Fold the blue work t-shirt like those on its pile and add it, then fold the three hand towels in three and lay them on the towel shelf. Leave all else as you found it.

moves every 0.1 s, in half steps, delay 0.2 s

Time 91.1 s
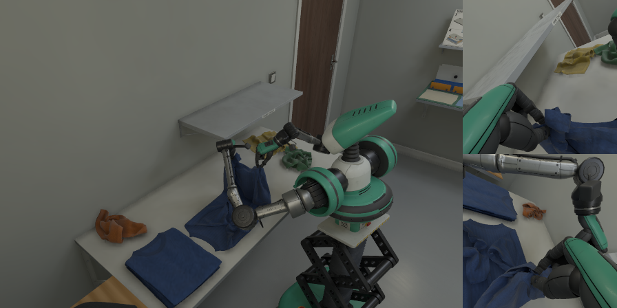C533 R531723574481598504403482483000t516544624i517560626m507545563r490543556l478542551e618725625 L496723597504595530494530405000t515464625i517449625m506455563r490457556l478458551e509732494

R516500527 L519498528 B496512504
R519498528 L521498530500502500500 B496513504
R521498530500502500500 L521498532 B496514504
R519498530 L521500530 B496514504
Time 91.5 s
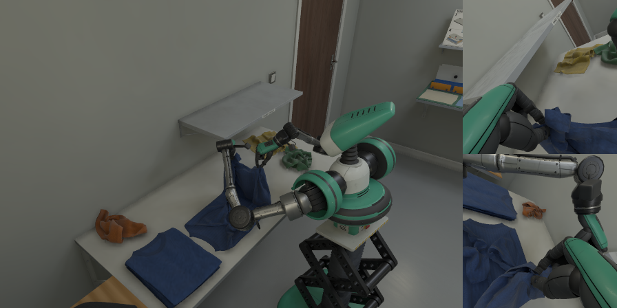C533 R531723574481598504403482483000t516544624i517560626m507545563r490543556l478542551e618726623 L496723598504595530495530405000t515464625i517449625m506455563r490457556l478458551e506732494

R519500528 L521500532500502500500 B496515505
R521500530500502500500 L523498534 B495515505
R523500534 L523498534502502502500 B495516504
R523500534502502500500 L523498534502502502500 B495516504
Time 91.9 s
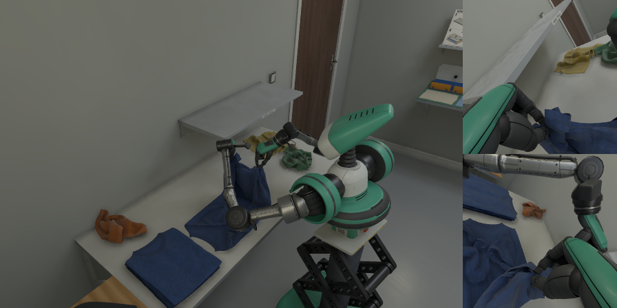C533 R531723574481598504403482483000t516544624i517560626m507545563r490543556l478542551e618728621 L496723598504596529495530405000t515464625i517449625m506455563r490457556l478458551e503733493

R523498534 L525500536 B495516505
R521498534500502500500 L523500538500502500500 B495516505
R523500536 L525500538500502500500 B495517505
R525500536500502498500 L525498538500502500500 B495517505
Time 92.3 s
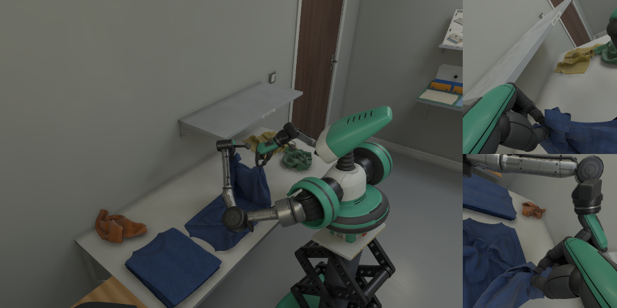C533 R531723574481598505403482483000t516544624i517560626m507545563r490543556l478542551e619729618 L496723598504595530494530405000t515464625i517449625m506455563r490457556l478458551e500733493

R523500534500502498500 L525498538 B494517505
R523498536500502500500 L525498538500502500500 B494517505
R525498536500502500500 L528498540 B494517505
R525498536 L526498540502502500500e505490532 B495517505
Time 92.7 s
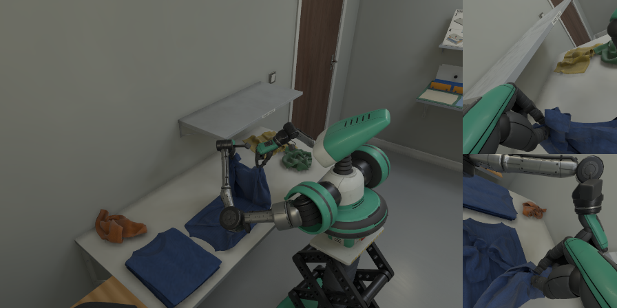C533 R531723574482598505403483483000t516544624i517560626m507545563r490543556l478542551e620730615 L496723598504595529494530405000t515464625i517449625m506455563r490457556l478458551e498732492

R523500538500502500500 L526500540502502500500 B495518505
R523500538 L525500538500502500500 B495518505
R523500536500502500500 L523500538500502500500 B495517505
R525498534 L525498538 B495517505
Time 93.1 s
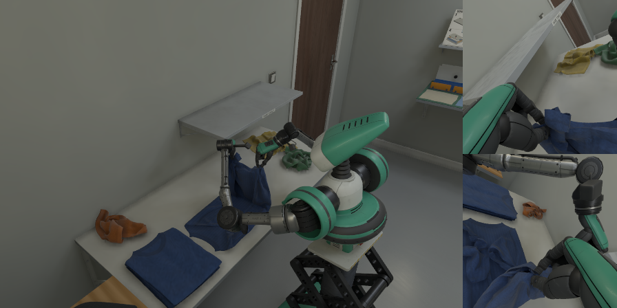C533 R531723575481598504403482483000t516544624i517560626m507545563r490543556l478542551e622732609 L496723598504595530494530405000t515464625i517449625m506455563r490457556l478458551e495730490

R525500536500502500500 L528498540500502502500 B494517505
R523500536500502498500 L525498538500502502500 B494517505
R523498534 L523498536502502500500 B495517505
R523498534500502500500e537496509 L525500536502502500500 B495517505
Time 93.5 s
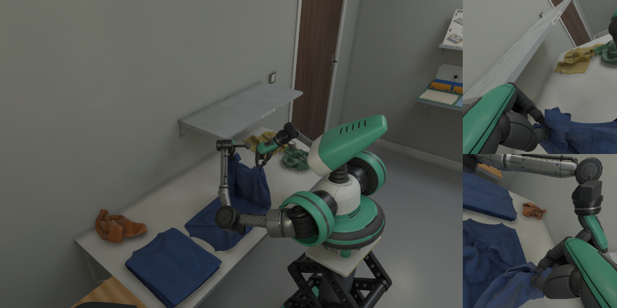C533 R531723575481598504403482483000t516544624i517560626m507545563r490543556l478542551e623732606 L496723598504596529494529405000t515464625i517449625m506455563r490457556l478458551e494729490

R521500534500504500500 L523500536 B495516505
R523500534 L523498536500502500500 B495515505
R523498532 L523498534500502500500 B495515505
R521500532 L523498534 B495515504
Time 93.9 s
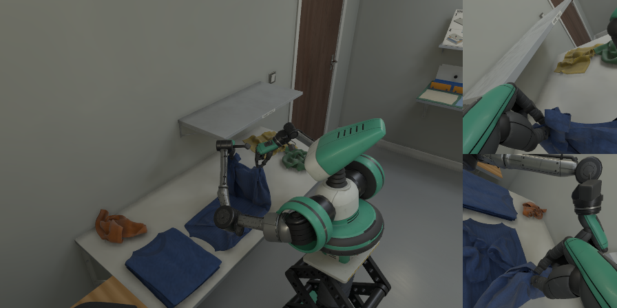C533 R531723574481598504403482483000t516544624i517560626m507545563r490543556l478542551e625732601 L496723598504595530494530405000t515464625i517449625m506455563r490457556l478458551e493728489

R521500530500502500500 L521498532500502500500 B496515504
R521500528 L521500530 B496514504
R519500528500502500500 L519500530 B496514504
R519498528 L519498530502502502500 B496513504
